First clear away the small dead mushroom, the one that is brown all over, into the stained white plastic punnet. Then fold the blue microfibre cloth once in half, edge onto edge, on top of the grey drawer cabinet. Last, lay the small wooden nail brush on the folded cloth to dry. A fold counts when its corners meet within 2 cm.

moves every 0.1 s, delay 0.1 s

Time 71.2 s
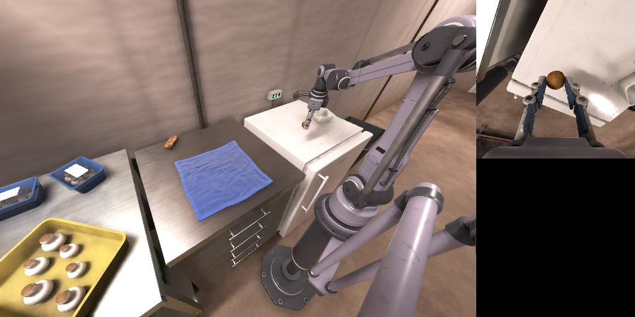C543 R584604425503599512540488591035

R532500544503501499500
R532501543503501499500
R532500543503500499500
R531500543503500499500
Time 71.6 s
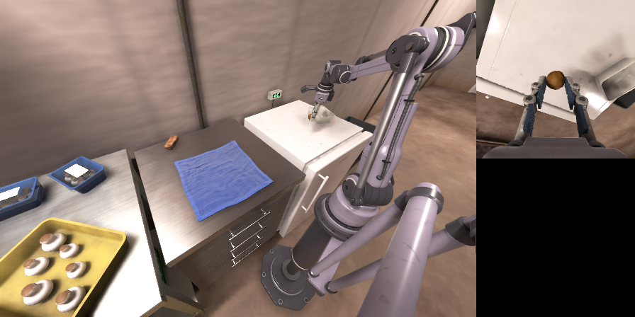C543 R598605444504599515541484590035

R531500544503500499500
R532500544503500499500
R532500544503500499500
R532500543503500499500
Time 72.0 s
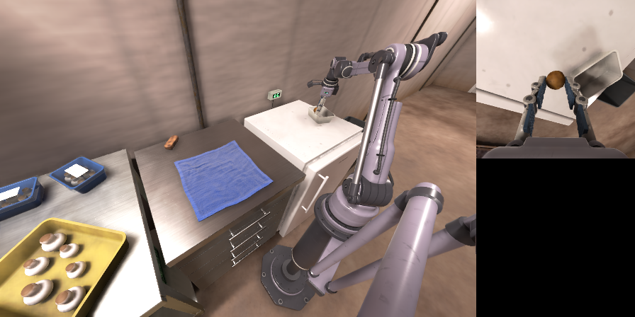C543 R612605463505598519540481590035

R531500541
R527500536502500499500
R521501528503500499500
R511501516
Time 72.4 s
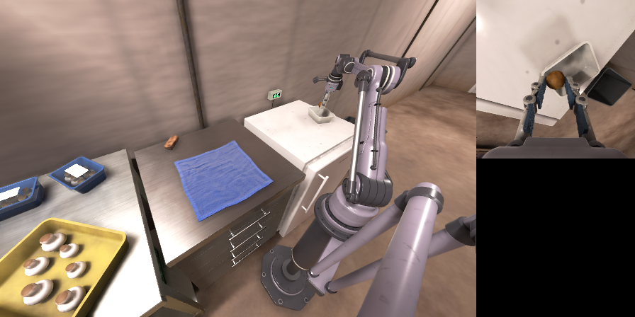C543 R625605480506598521540478589035

R503500505
hold
hold
R504503505502497498500
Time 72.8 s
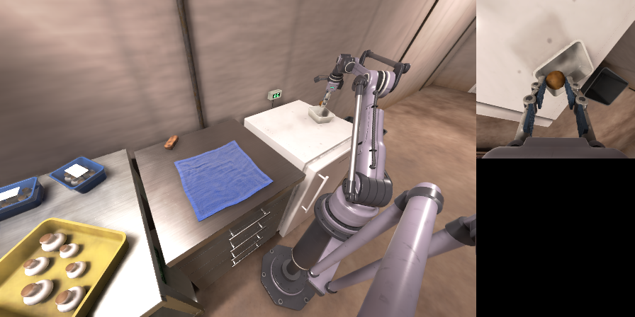C543 R627605482506597523540477589035

R509508510505494496500
R513512514508492495500
R514515516509490494500
R512517515508492495500
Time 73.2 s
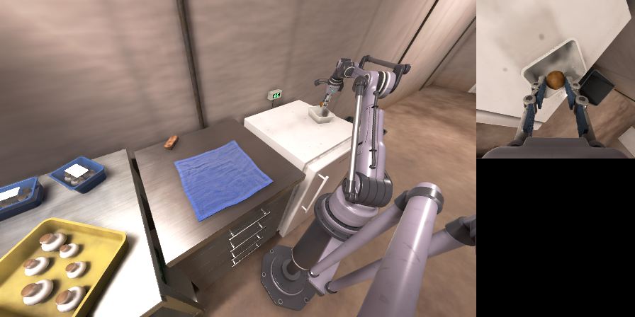C543 R631609487509594532530467590035

R508520513505495497500
R505523510
R503526509
R502525507
